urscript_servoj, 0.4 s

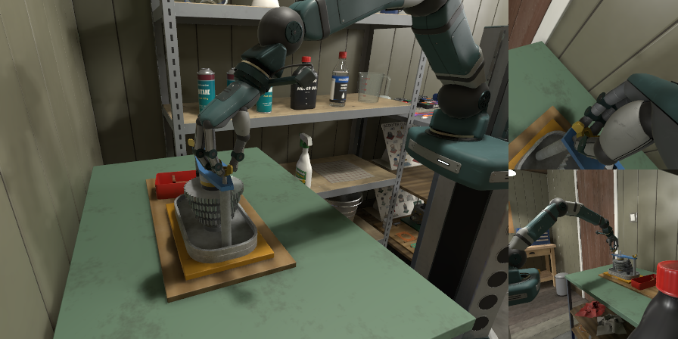R joints -22 41 70 33 0, 709 284 985, 0 0 -100, 92 38 0, 11, tips 16 33 124, 24 57 125, 6 59 125. Torso joints 566. Camera 717 762 1176, -11 -92 -38, -99 12 1
servoj([-0.3912, 0.7124, 1.2133, 0.5722, -0.0025])
rq_move(226)
set_thumb([0.016, 0.033, 0.124])
set_index([0.024, 0.057, 0.125])
set_middle([0.006, 0.059, 0.125])
set_torso([0.566])

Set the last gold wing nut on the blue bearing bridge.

servoj([-0.3916, 0.7242, 1.2181, 0.5553, -0.0020])
rq_move(255)
set_thumb([0.016, 0.040, 0.122])
set_index([0.023, 0.054, 0.124])
set_middle([0.007, 0.055, 0.124])
